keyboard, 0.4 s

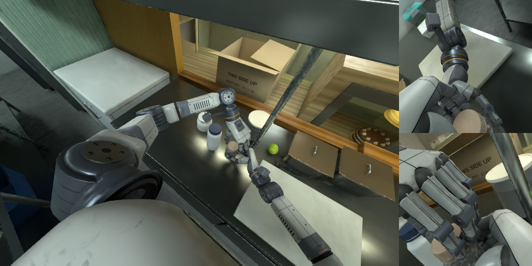R 146 546 292, -78 36 51, 53 -6 85, 46, tips 15 17 124, 20 76 126, 4 78 125, -13 77 122, -28 72 109. L 146 502 288, 1 100 -1, -61 1 79, 43, tips 19 -16 124, 21 -75 126, 3 -74 126, -13 -68 121, -28 -70 109. Head 37 54. Camera 650, 0 81 58, 100 0 0

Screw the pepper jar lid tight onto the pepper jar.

R> x15 L> z24 thumb -3 9 1 index 0 -11 0 middle 1 -11 0 ring 0 -17 0 little 1 -15 0
